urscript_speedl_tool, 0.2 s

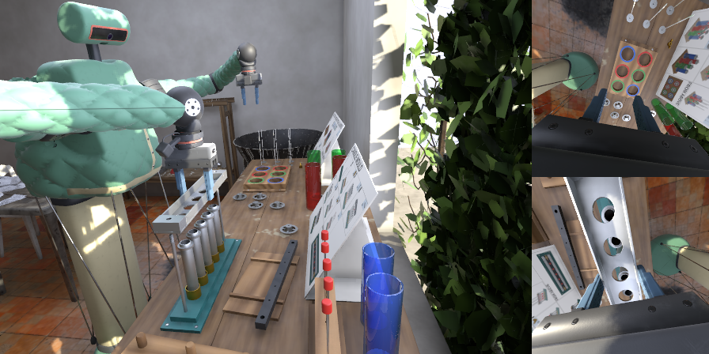R -187 273 704, 0 100 0, -99 0 16, 56. L -79 138 1473, 0 100 0, 99 0 -11, 46. Camera 510, -2 32 95, 100 7 0

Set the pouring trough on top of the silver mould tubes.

speedl(in_tool([-0.003, 0.005, 0.017, 0.00, 0.00, 0.00]), a=5) # right
rq_move(151) # right
speedl(in_tool([0.000, 0.000, 0.000, 0.00, 0.00, 0.00]), a=5) # left
rq_move(147) # left
